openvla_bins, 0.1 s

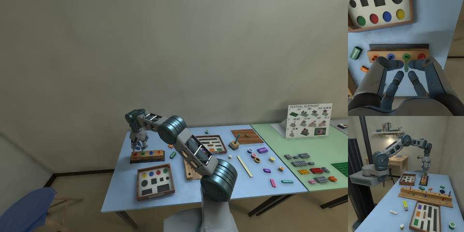R -231 212 821, 0 79 61, -76 -40 51, 23, tips 0 -21 157, 21 0 157, 0 21 157, -21 0 157. Base. Camera 1570, 0 -79 -61

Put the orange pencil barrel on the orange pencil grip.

137 116 128 128 128 128 40 128 128 128 128 128 128 128 128 128 128 128 128 128 128 128
